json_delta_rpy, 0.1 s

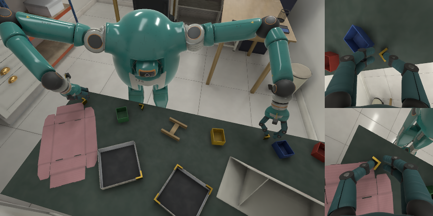R 213 -348 52, -42 10 -90, -15 97 18, 18, tips 0 -19 146, 12 17 147, -12 17 146. L 493 564 50, 38 11 -92, -60 -73 -34, 18, tips 0 18 145, 12 -17 147, -12 -17 146. Base. Camera 827 -8 749, -59 8 -80, 9 100 4

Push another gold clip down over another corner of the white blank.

{"right": {"position": {"x": -0.4, "y": -0.5, "z": -7.9}, "rotation": {"roll": 0.0, "pitch": 0.1, "yaw": 0.2}, "grip": 0.13, "thumb": {"thumb_x": 0.0, "thumb_y": 2.5, "thumb_z": 0.0}, "index": {"index_x": 0.0, "index_y": -2.1, "index_z": 0.0}, "middle": {"middle_x": 0.0, "middle_y": -2.0, "middle_z": 0.2}}, "left": {"position": {"x": -0.5, "y": -0.7, "z": -7.9}, "grip": 0.13, "thumb": {"thumb_x": 0.0, "thumb_y": -1.6, "thumb_z": 0.0}, "index": {"index_x": 0.0, "index_y": 2.1, "index_z": 0.0}, "middle": {"middle_x": 0.0, "middle_y": 1.4, "middle_z": 0.0}}}
